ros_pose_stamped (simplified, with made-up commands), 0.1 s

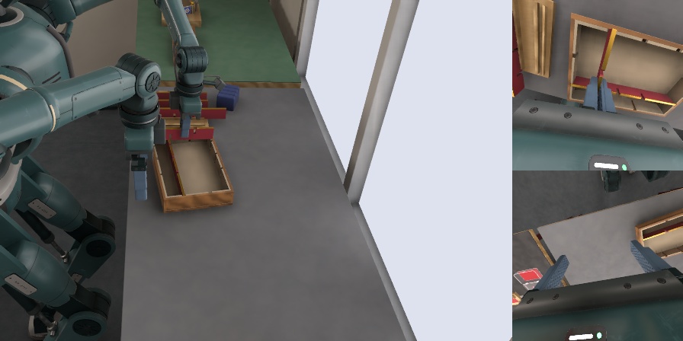R 312 -275 249, 0 0 -100, 0 100 0, 110. L 408 92 83, -8 -2 -100, 15 -99 1, 4. Base. Camera 351 -1081 918, 17 76 -63, 99 -14 10
right_pose: {position: {x: 0.3120, y: -0.2754, z: 0.2493}, orientation: {x: 0.000, y: 1.000, z: 0.001, w: 0.000}}
right_gripper: {position: 0.1100}
left_pose: {position: {x: 0.4076, y: 0.0921, z: 0.0828}, orientation: {x: 0.996, y: 0.073, z: -0.041, w: 0.006}}
left_gripper: {position: 0.0037}
base: {forward: 0.0000, left: 0.0000, turn_left: 0.000}

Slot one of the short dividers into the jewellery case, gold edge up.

right_pose: {position: {x: 0.3121, y: -0.2754, z: 0.2493}, orientation: {x: 0.000, y: 1.000, z: 0.000, w: 0.000}}
left_pose: {position: {x: 0.4064, y: 0.0917, z: 0.0748}, orientation: {x: 0.997, y: 0.073, z: -0.039, w: 0.003}}
left_gripper: {position: 0.0000}
base: {forward: 0.0000, left: 0.0001, turn_left: 0.000}
